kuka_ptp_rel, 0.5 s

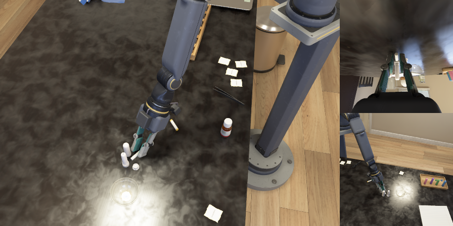R joints 14 69 13 89 -9 -8 -16, 679 -6 20, 53 12 -84, -22 98 0, 16. Camera 844 403 764, -33 -50 -80, -83 55 -1

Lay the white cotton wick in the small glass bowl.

PTP_REL {A1 -0.26, A2 -0.05, A3 -0.24, A4 -0.06, A5 0.14, A6 0.11, A7 0.04}
GRIP(6.8)
